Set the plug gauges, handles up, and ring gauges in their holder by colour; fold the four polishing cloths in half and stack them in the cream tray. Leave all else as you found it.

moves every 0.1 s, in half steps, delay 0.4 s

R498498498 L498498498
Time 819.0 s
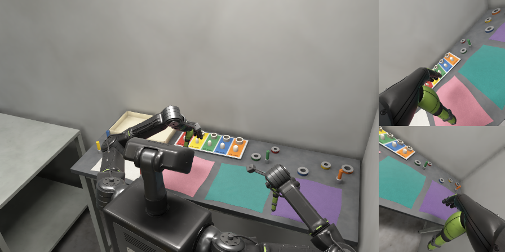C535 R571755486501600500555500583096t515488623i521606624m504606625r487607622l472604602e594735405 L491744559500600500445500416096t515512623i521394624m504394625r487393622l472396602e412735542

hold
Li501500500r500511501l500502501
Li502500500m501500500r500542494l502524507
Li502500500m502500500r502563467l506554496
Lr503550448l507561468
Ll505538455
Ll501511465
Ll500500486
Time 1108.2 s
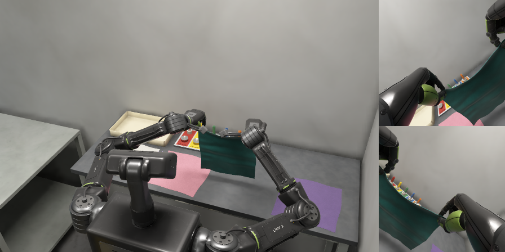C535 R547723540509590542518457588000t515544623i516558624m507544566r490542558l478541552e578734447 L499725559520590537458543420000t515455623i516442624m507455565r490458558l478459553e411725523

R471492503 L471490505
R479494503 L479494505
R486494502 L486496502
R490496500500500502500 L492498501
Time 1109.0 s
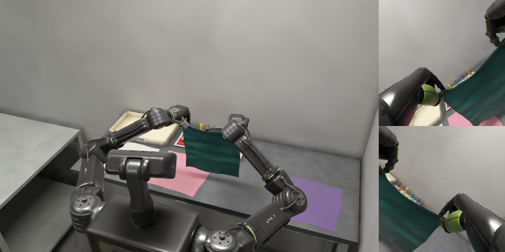C535 R532720544508591542518458589000t515544623i516558624m507544566r490542558l478541552e570730458 L484722563520591537458542420000t515455623i516442624m507455565r490458558l478459553e397725522

hold
L500496498
R501498496 L503496496
hold
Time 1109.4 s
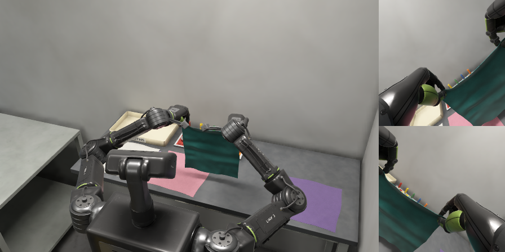C535 R532720544508591541519458589000t515544623i516558624m507544566r490542558l478541552e570730458 L484722563520591537458542420000t515455623i516442624m507455565r490458558l478459553e397725522

hold
hold
hold
B501502500
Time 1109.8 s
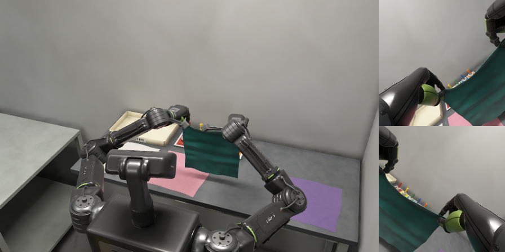C535 R533720544508591541519458589000t515544623i516558624m507544566r490542558l478541552e570730458 L485722563520591537458542420000t515455623i516442624m507455565r490458558l478459553e397725522

B504508500
B507516500
B511524500
B514531500
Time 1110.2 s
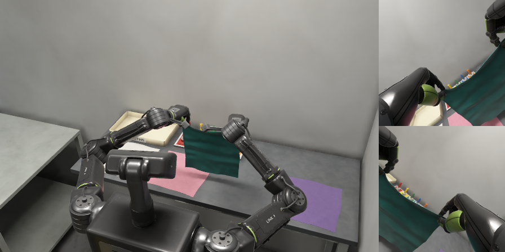C535 R533720544508591542519458589000t515544623i516558624m507544566r490542558l478541552e570730458 L485722563520591537458542420000t515455623i516442624m507455565r490458558l478459553e397725522

B517537500
B520543499
B523548499
B524552499
